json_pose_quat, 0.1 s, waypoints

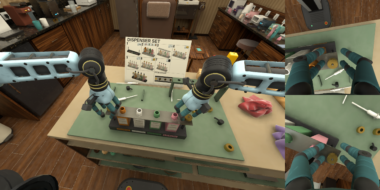R 405 -140 152, 8 3 -100, 42 -91 1, 38, tips 19 -27 131, 19 27 131, -19 27 131, -19 -28 131. L 370 191 155, -8 1 -100, 17 99 0, 38, tips 19 27 131, 19 -27 131, -19 -28 131, -19 28 131. Base. Camera 132 11 545, 66 9 -74, 13 -99 0
{"right": {"position": [0.405, -0.140, 0.152], "rotation": [0.005, -0.975, -0.217, -0.043], "gripper": 0.038, "thumb": [0.019, -0.027, 0.131], "index": [0.019, 0.027, 0.131], "middle": [-0.019, 0.027, 0.131], "ring": [-0.019, -0.028, 0.131]}, "left": {"position": [0.370, 0.191, 0.155], "rotation": [0.040, -0.085, -0.996, -0.002], "gripper": 0.038, "thumb": [0.019, 0.027, 0.131], "index": [0.019, -0.027, 0.131], "middle": [-0.019, -0.028, 0.131], "ring": [-0.019, 0.028, 0.131]}, "base": [0.000, 0.000, 0.000]}

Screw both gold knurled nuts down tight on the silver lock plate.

{"right": {"rotation": [0.006, -0.975, -0.216, -0.043], "gripper": 0.035, "thumb": [0.019, -0.025, 0.131], "index": [0.019, 0.024, 0.131], "middle": [-0.019, 0.024, 0.131], "ring": [-0.019, -0.025, 0.131]}, "left": {"rotation": [0.040, -0.086, -0.995, -0.002], "gripper": 0.036, "thumb": [0.019, 0.024, 0.131], "index": [0.019, -0.024, 0.131], "middle": [-0.019, -0.024, 0.131], "ring": [-0.019, 0.025, 0.131]}, "base": [0.001, 0.001, 0.000]}
